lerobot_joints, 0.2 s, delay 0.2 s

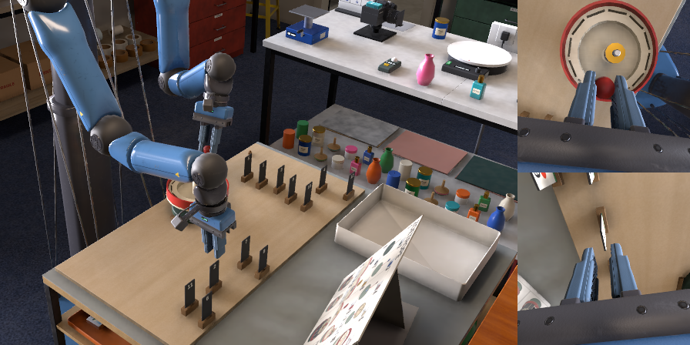R joints 3 30 74 6 -105 -91, 611 -220 141, 0 10 -99, -100 1 0, 19. L joints -21 -5 131 17 -113 134, 364 43 192, 9 -32 -94, -97 -26 0, 22. Torso joints 830. Base. Camera 1314 -1081 1066, -48 69 -54, 80 60 6
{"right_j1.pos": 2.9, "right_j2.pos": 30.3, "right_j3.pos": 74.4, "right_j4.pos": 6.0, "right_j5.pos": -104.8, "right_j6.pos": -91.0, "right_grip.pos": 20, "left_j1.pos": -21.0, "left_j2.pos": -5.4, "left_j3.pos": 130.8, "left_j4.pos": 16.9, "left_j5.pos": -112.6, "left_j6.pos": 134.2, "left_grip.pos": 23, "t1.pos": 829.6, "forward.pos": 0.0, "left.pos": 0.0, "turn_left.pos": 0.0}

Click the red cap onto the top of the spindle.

{"right_j1.pos": 2.9, "right_j2.pos": 30.2, "right_j3.pos": 74.5, "right_j4.pos": 6.0, "right_j5.pos": -104.8, "right_j6.pos": -91.0, "right_grip.pos": 20, "left_j1.pos": -25.0, "left_j2.pos": -4.3, "left_j3.pos": 131.3, "left_j4.pos": 16.5, "left_j5.pos": -113.1, "left_j6.pos": 138.3, "left_grip.pos": 1, "t1.pos": 829.6, "forward.pos": 0.1, "left.pos": 0.1, "turn_left.pos": 0.0}
